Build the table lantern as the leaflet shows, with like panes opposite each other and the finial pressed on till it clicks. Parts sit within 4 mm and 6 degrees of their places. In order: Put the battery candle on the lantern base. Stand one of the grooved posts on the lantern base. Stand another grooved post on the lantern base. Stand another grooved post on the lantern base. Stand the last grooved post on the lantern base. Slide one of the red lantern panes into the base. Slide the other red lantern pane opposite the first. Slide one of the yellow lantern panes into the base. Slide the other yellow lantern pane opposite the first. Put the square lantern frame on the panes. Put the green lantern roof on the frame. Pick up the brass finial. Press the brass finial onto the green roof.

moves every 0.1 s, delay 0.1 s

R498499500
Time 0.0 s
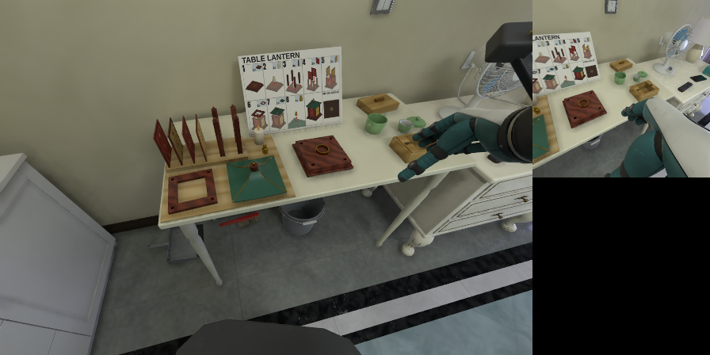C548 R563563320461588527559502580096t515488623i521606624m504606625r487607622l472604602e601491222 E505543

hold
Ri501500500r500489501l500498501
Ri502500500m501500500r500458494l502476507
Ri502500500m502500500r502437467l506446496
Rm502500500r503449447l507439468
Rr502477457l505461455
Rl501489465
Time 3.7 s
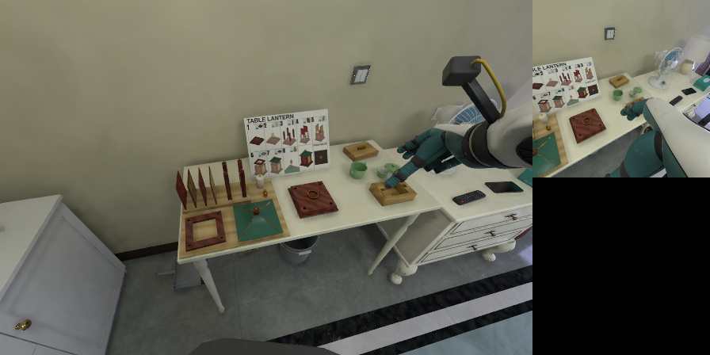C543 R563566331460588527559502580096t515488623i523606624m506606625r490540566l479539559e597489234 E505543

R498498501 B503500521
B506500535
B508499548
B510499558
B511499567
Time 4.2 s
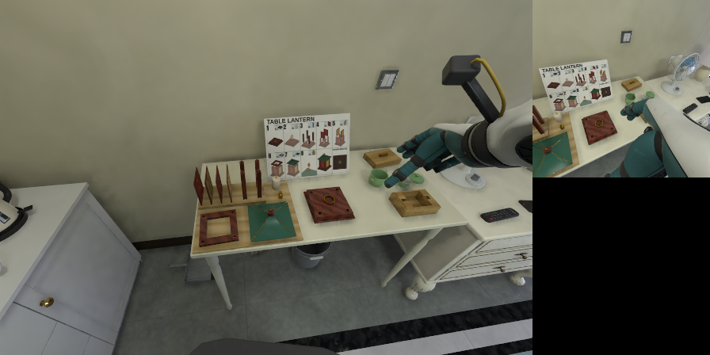C543 R563566331460588527559502580096t515488623i523606624m506606625r490540566l479539559e597489232 E505543

B512500573
B512500576
B512500576
B511499573
B511499568
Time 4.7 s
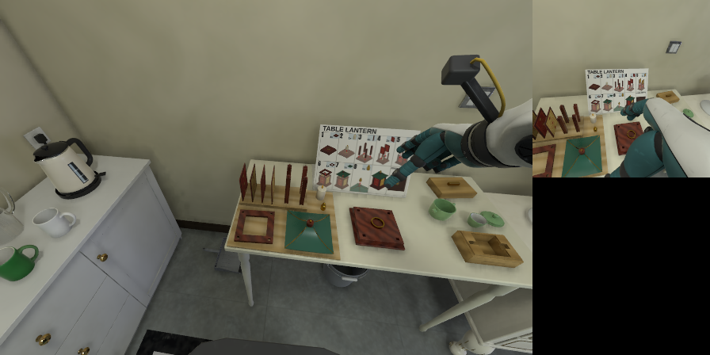C543 R563566331461588527559502580096t515488623i523606624m506606625r490540566l479539559e596488230 E505543

B509500558
B508500549
B506500537
B504500523
hold
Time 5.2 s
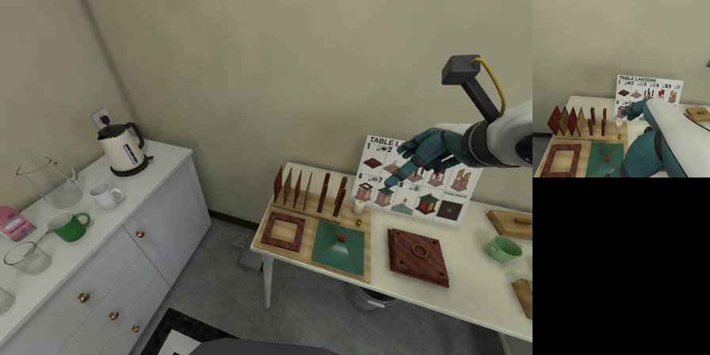C543 R563566331460588527559502580096t515488623i523606624m506606625r490540566l479539559e597488232 E505543

hold
hold
hold
hold
hold
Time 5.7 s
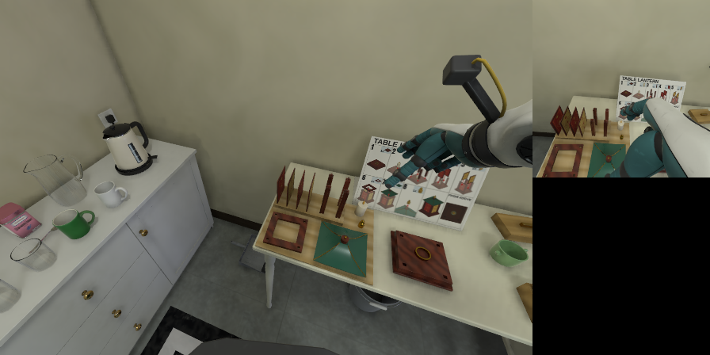C543 R563566331460588527559502580096t515488623i523606624m506606625r490540566l479539559e597489234 E505543

E497500
E479500
E449500
E415501
E391501
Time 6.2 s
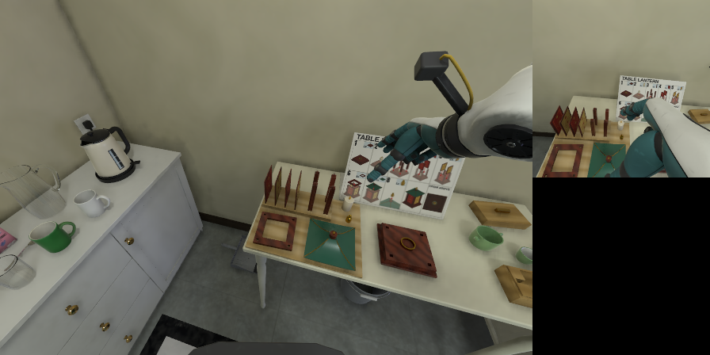C543 R551566338458588522550502587096t515488623i523606624m506606625r490540566l479539559e596489245 E498543

E383501
E395501
E424500
hold
hold
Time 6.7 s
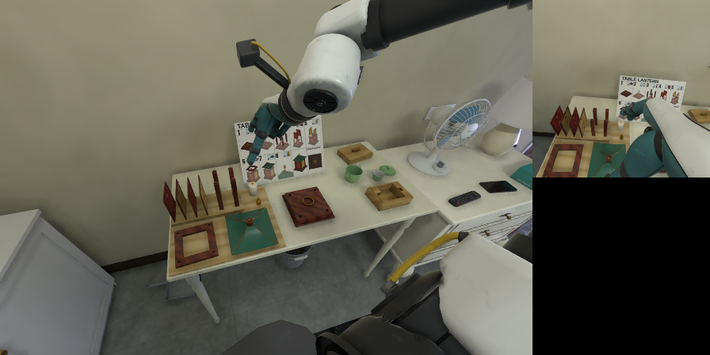C543 R490566349452588498499502600096t515488623i523606624m506606625r490540566l479539559e575489291 E468543

hold
hold
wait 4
R498499499499500501500
R497499498498500502500
R495498498498501503500
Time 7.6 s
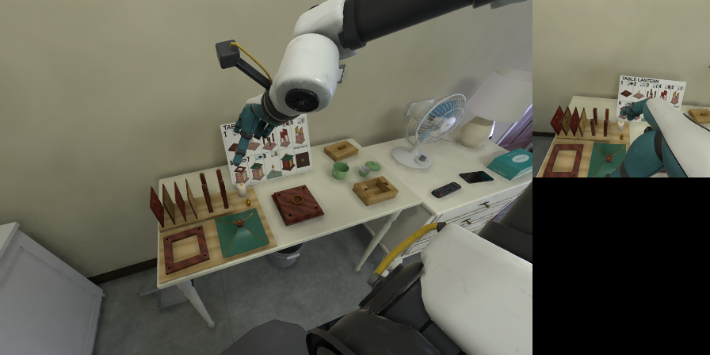C543 R485566348452588495495503600096t515488623i523606624m506606625r490540566l479539559e573489294 E466543

R494497497497501505500
R492497496495501507500
R491497495493501509500
R491496495492501510500
R490494495492501511500
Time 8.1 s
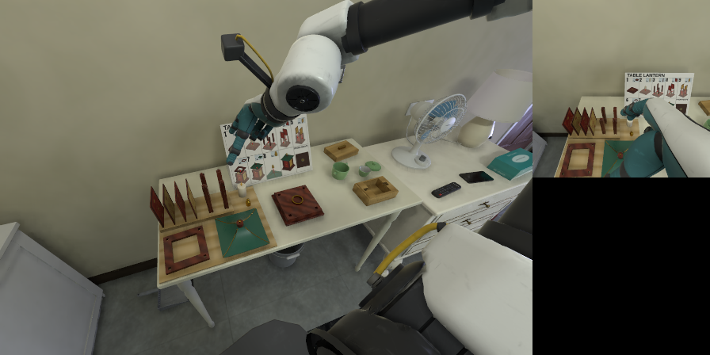C543 R483565346443582490496510599096t515488623i523606624m506606625r490540566l479539559e576492297 E466543

R489492495491501512500
R488491494489502514500
R487490495488502516500
R487488496487502517500
R488485498486503518500
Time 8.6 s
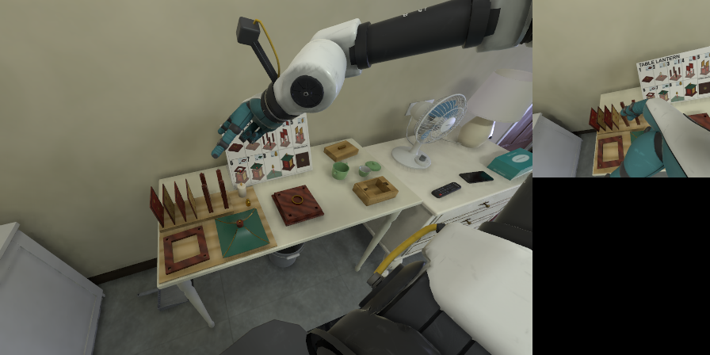C543 R477561343426564479495526596096t515488623i523606624m506606625r490540566l479539559e584502302 E466543

R489483499485503519500
R490481500485503520500
R492480502484503521500
R494479505483504522500
R497478508481504523500
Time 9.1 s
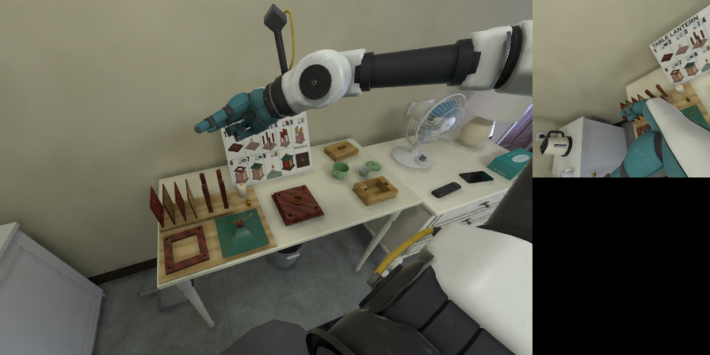C543 R471551343409528471487548587096t515488623i523606624m506606625r490540566l479539559e591518308 E466543

R499477511480505524500
R502478515480505525500
R505480518479505525500
R508483521478505525500
R511485524477505525500
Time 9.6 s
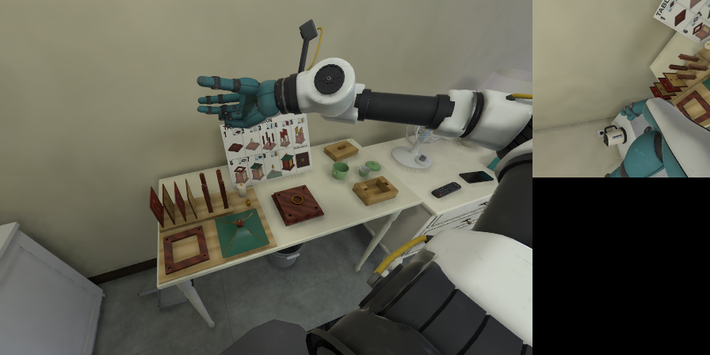C543 R472539350405479477469566568096t515488623i523606624m506606625r490540566l479539559e597541312 E466543

R514489528476506525500
R516495530475506525500
R517501530475505524500e492557497
R518507532475505525500e489557494
R518513532474505524500e487555491
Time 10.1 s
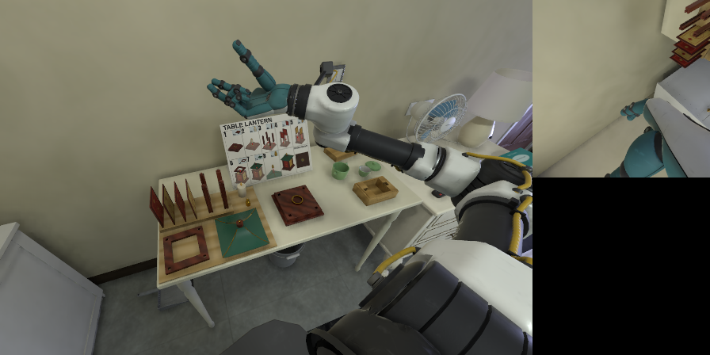C543 R481534365423436505443571541096t515488623i523606624m506606625r490540566l479539559e596569312 E466543

R517520532473504524500e484554489
R516526532473504523500e480552488
R515531533472505522500
R514537537470506522500
R513543541467507522500e469543489
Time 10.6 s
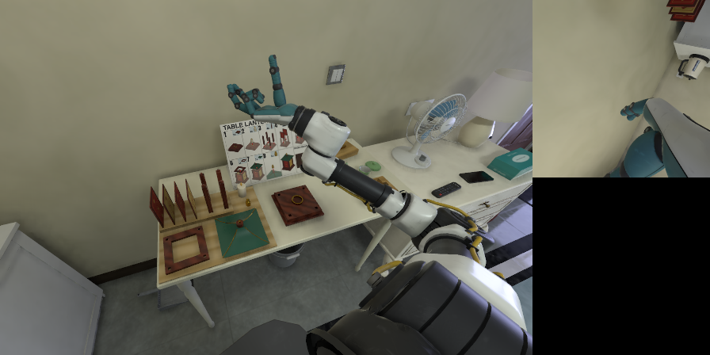C543 R493545384456423545418556516096t515488623i523606624m506606625r490540566l479539559e587596307 E466543

R512554547462509521500
R510555549460511520500
R506563547459511517500
R502560540460510515500
R499554531462509512500
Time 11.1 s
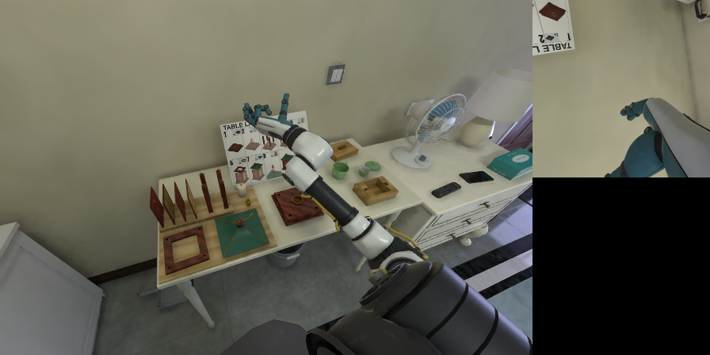C543 R500574409490458590404528502096t515488623i523606624m506606625r490540566l479539559e569615303 E466543

R496549523464508510500
R493545516466507509500
R490540509469506509500
R487537503470505508500
R485532499472504507500
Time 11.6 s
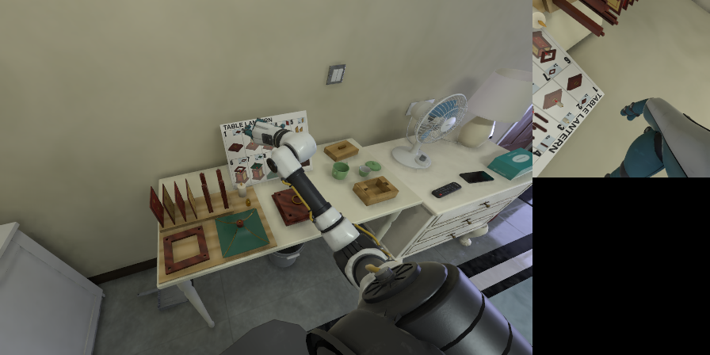C543 R499602420505519598401511503096t515488623i523606624m506606625r490540566l479539559e552618308 E466543

R484528495474503506500
R483524492476502505500
R482520489478501504500
R482516488480501504500
R483513487481501503500
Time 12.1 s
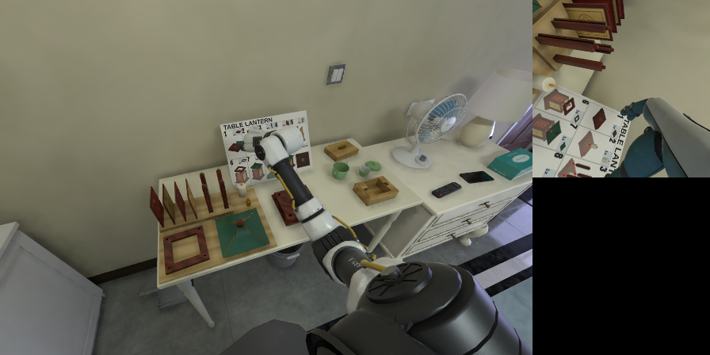C543 R490618418506560580400503505096t515488623i523606624m506606625r490540566l479539559e540617312 E466543

R485510487483501502500
R486507487485500502500
R487505488487500502500
R488503489489500501500
R490502491491500501500
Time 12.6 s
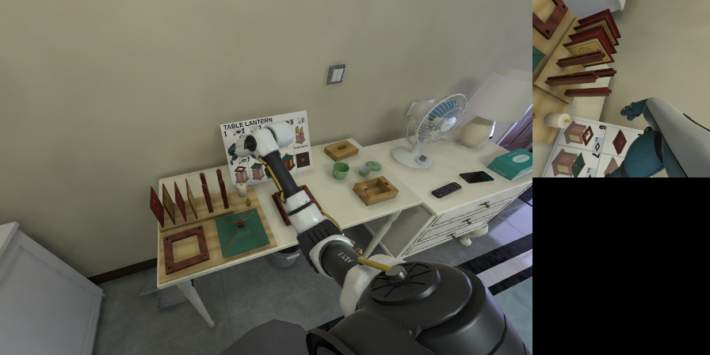C543 R483625411503580559400500505096t515488623i523606624m506606625r490540566l479539559e532614315 E466543

R493501492493499501500
R495500494
R497500496498500500500
hold
R500498498
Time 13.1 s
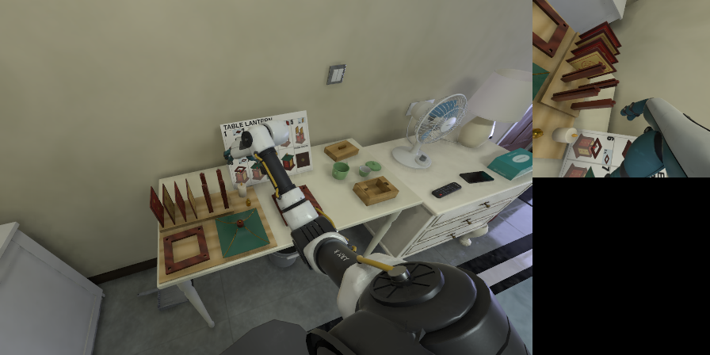C543 R479627408502586550400500505096t515488623i523606624m506606625r490540566l479539559e529613316 E466543

R500498498500500500500
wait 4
R499496498
R499496497
hold
R500498498
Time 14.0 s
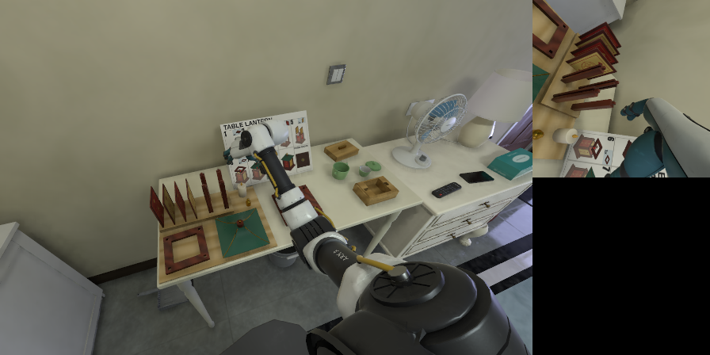C543 R479627407502587550400500505096t515488623i523606624m506606625r490540566l479539559e528613316 E466543

hold
hold
R496506504t500508501i500489501m500492500
R493515509t500512501i500485501m500488500
R489525515t500513501i501487500m500488500
R487531518t500512500i501489500m500488500
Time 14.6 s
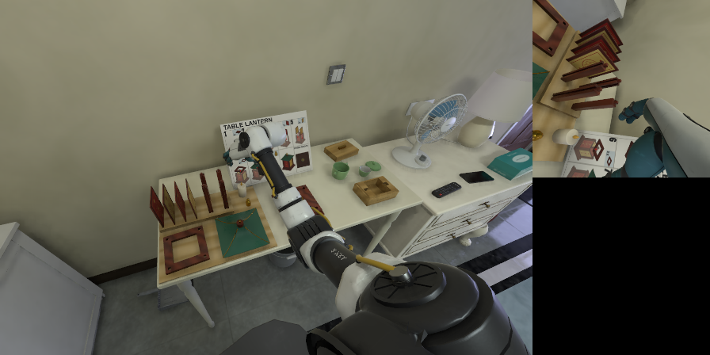C543 R478631410502587550400500505083t515497624i523593625m506597625r490540566l479539559e526613317 E466543

R487539517t500511500i500495500m500488500
R490543513t500506500i500495500m500495500
R494542507t500504500m500496500
R497538503t500504500i500497500r500500499
R499529501t500502500i500499500
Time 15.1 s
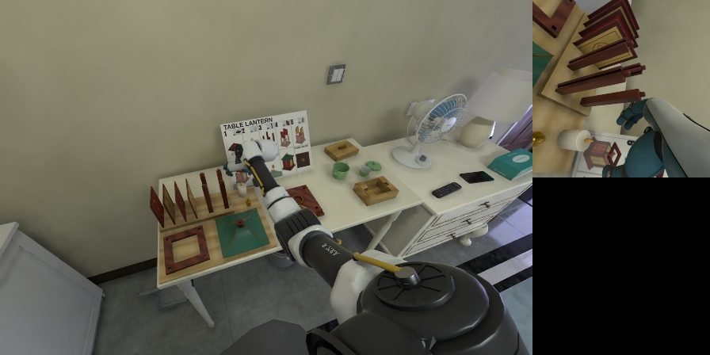C543 R473652417502587549400500505061t515509624i524584625m506585625r490540566l479539559e519609319 E466543

R500520499t500506500i500496500m500497500
R500511498500500499500t500499500i499500500m500499500
Ri500501500
hold
Rt500499500
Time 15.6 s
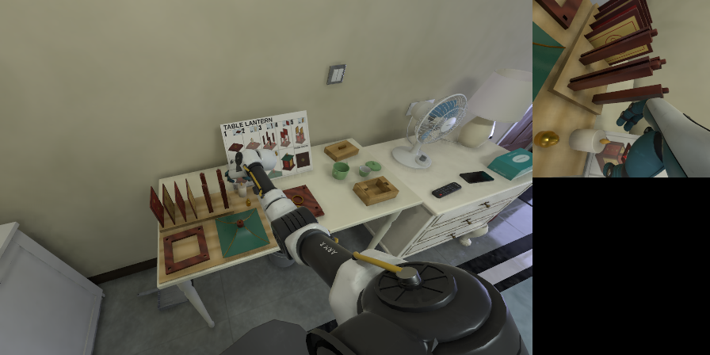C543 R473660418503587550400501505058t515511624i524583625m506583625r490540566l479539559e517608319 E466543

hold
R499502498
R499511498501500501500
R498517498
R500519498
R500516499
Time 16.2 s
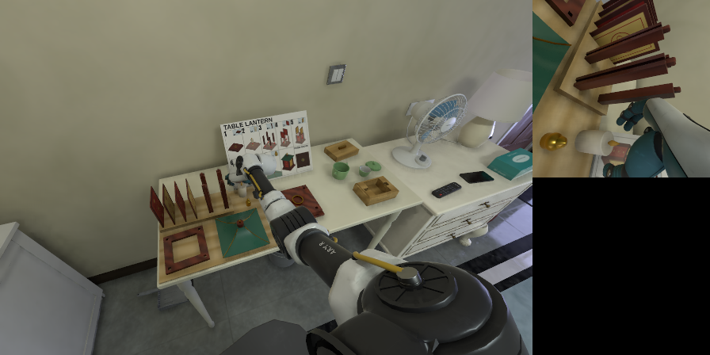C543 R472666418502586550400500505058t515510624i524583625m506583625r490540566l479539559e516607319 E466543

R500514498
R500508498
R500503498
hold
R500498498
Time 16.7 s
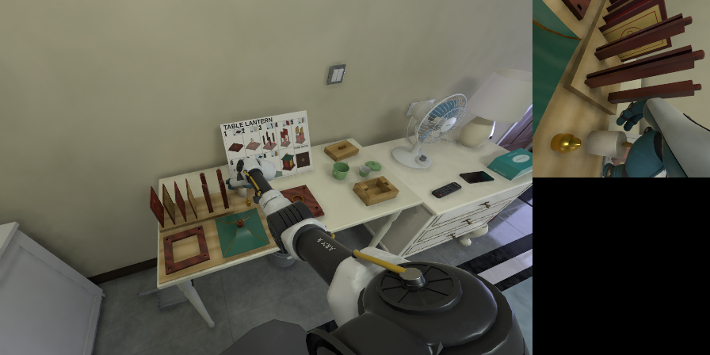C543 R472672418502586550400500505058t515510624i524583625m506583625r490540566l479539559e515605321 E466543

hold
Rt500505500i500495500m500495500
hold
Rt500505500i500495500m500495500
Rt500504500i500495500m500495500
Rt500504500i500495500m500495500
Rt500504500i500495500m500495500
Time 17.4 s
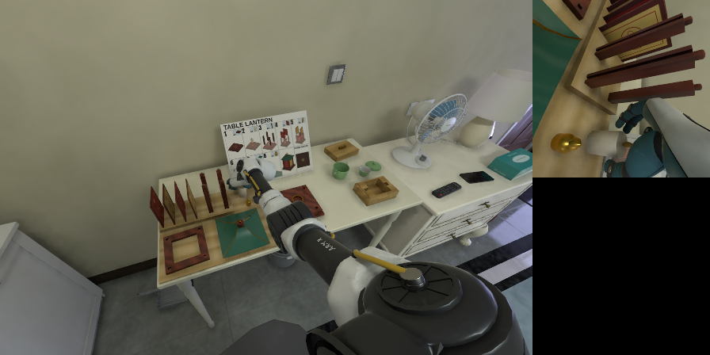C543 R472672418502586550400500505046t515516624i524577625m506577625r490540566l479539559e514605321 E466543

Rt500504500i500495500m500495500
Rt500504500i500495500m500495500
Rt500504500i500495500m500495500
Rt500504500i500495500m500495500
Rt500503499i500499499m500498499
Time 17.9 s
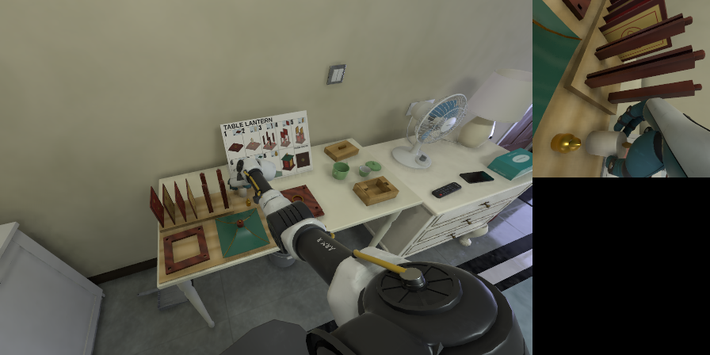C543 R472671418502586550400500505034t515521625i524570625m506570626r490540566l479539559e514605321 E466543

Rt501510498i499497499m500496498r500500499l500500499
Rt501517496i499494498m500494497r500500497l501500497
Rt501518496i499492498m500492497
R500496498i499491498m500491497r500500497l501501497
R500489498r500500497
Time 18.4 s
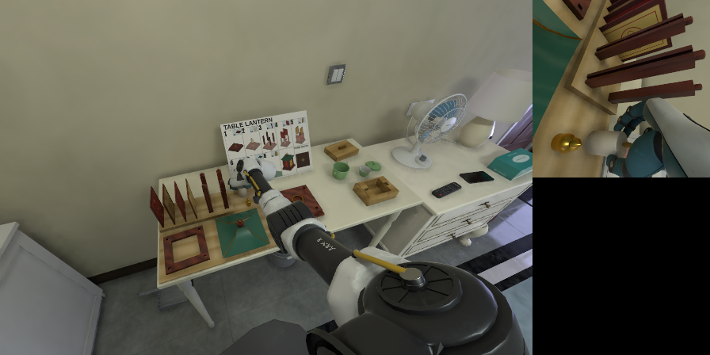C543 R472672418502586550400500505031t515522624i524569625m506569625r490540563l479539557e514605321 E466543

R501482498l500500498
R506473497500502500500r500500497l500500498
R514469495500504500500
R527468492500506500500r500501497l500501498
R537470489500508500500
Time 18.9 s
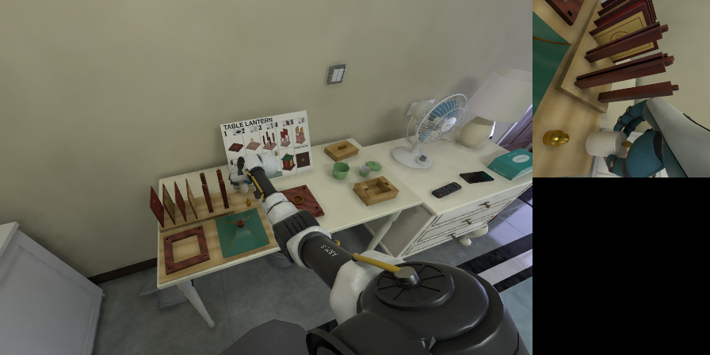C543 R475662417504586550400500507031t515522624i524569625m506568625r490540559l479540554e519610317 E466543

R545474487500509500500
R548479487500509500500r500501499l500501498
R550484487500509500500
R551488486500510500500
R551492486500510500500r499501499
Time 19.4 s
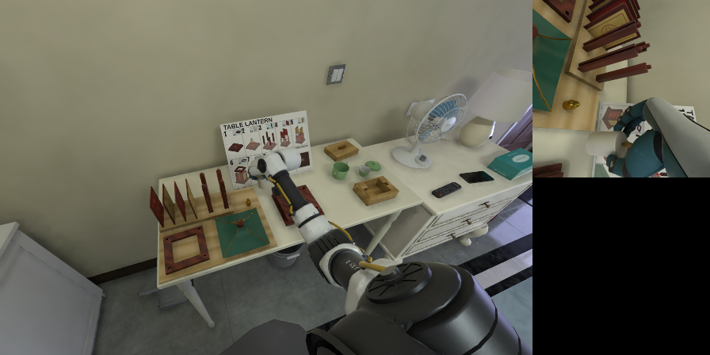C543 R498651412511586549403500522031t515522624i524568625m506568625r490541557l478542551e541619310 E466543

R551496486500509500500
R551501486500509500500
R549506487500509500500
R540512489500507500500
R529516492500505500500
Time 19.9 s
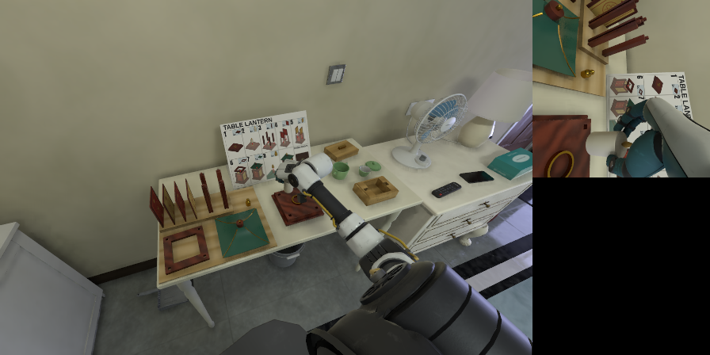C543 R524651405519586547408499538031t515522624i524568625m506568625r490542556l478542551e569615302 E466543

R516518495
R506517497
R501511498
hold
hold
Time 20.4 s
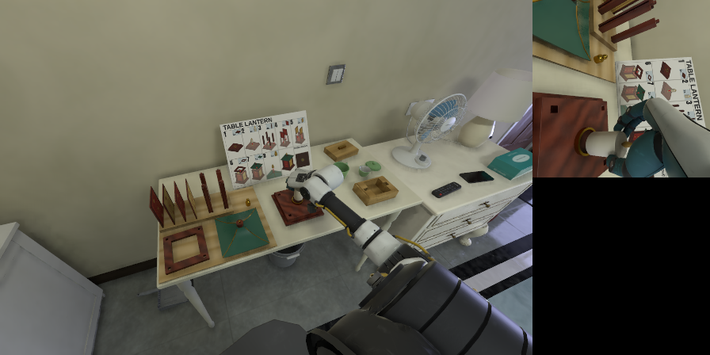C543 R533659403521586546409499542031t515522624i524568625m506568625r490542556l478542551e575614298 E466543

hold
R498501499
R497504499
R497504499
R498503499
R499503499
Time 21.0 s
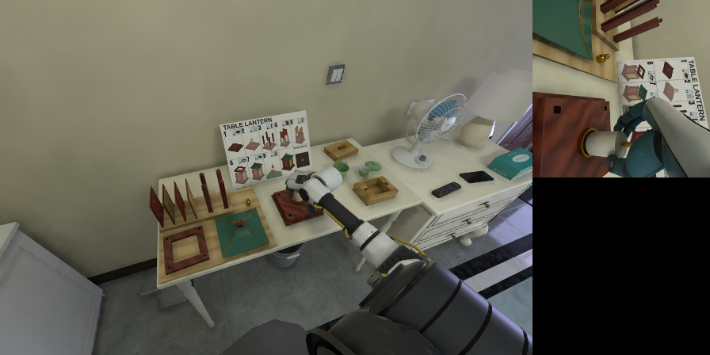C543 R532661403521586546409499542031t515522624i524568625m506568625r490542556l478542551e573615298 E466543

R499505499
R499505499
R499505499
R500503499
hold
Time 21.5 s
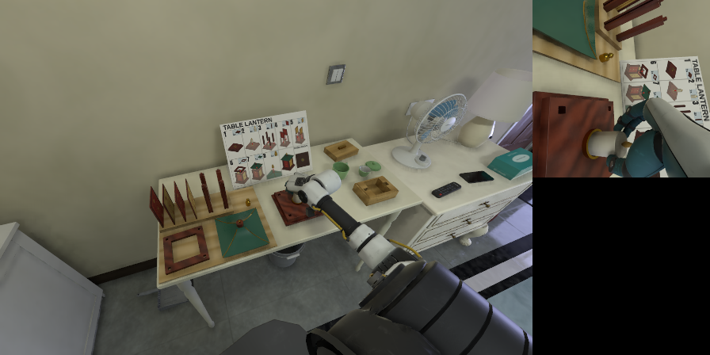C543 R532664403521586546409499542031t515522624i524568625m506568625r490542556l478542551e572617298 E466543

hold
Rt501509498i500496499m500496499
Rt501500500i500499500m500499500
Rt500498500i500502500m500502500
Rt500496500i500504500m500504500
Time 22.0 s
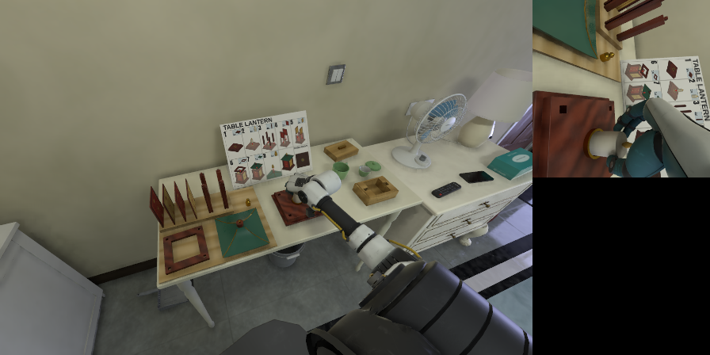C543 R532665403521586546409499542032t515521624i524569625m506569625r490542556l478542551e572617298 E466543

Rt500492500i500510500m500511500r500499502l500499501
Rt500493500r501497503l501497503
Rt500497500m500506500r500499506l500499504
Rr500500504l500499503
Rr500500503l500501504
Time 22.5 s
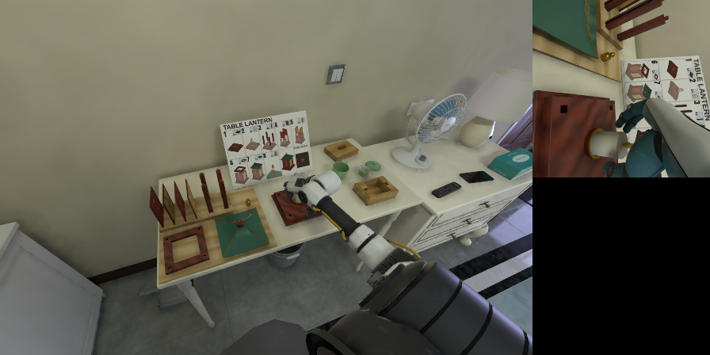C543 R532665403521586546409499542051t515514624i524579625m506579625r490540560l478540553e572617298 E466543

Rr500500502l501499504
Rr500500502l501499504
Rr500500502
R499492499r500500502
R499481499r500500502
